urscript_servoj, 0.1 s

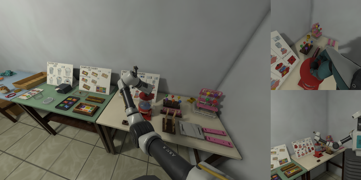R joints 53 -12 64 -56 -108 111, 607 -267 255, 41 -19 -89, -43 -91 0, 14, tips 17 26 124, 15 65 125, 6 45 63, -11 43 56, -22 42 51. Torso joints 364. Base. Camera 93 -27 681, 78 -22 -59, -27 -96 1
servoj([0.9262, -0.2012, 1.1243, -0.9733, -1.8888, 1.9317])
rq_move(217)
set_thumb([0.017, 0.026, 0.124])
set_index([0.015, 0.065, 0.125])
set_middle([0.006, 0.045, 0.063])
set_ring([-0.011, 0.043, 0.056])
set_little([-0.022, 0.042, 0.051])
set_torso([0.364])
set_base([0.000, 0.000, 0.0000])

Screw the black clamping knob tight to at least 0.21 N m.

servoj([0.8226, -0.2012, 1.3384, -0.9287, -1.7706, 1.7076])
rq_move(222)
set_thumb([0.016, 0.025, 0.124])
set_index([0.015, 0.066, 0.125])
set_ring([-0.011, 0.044, 0.055])
set_base([0.000, 0.000, -0.0005])
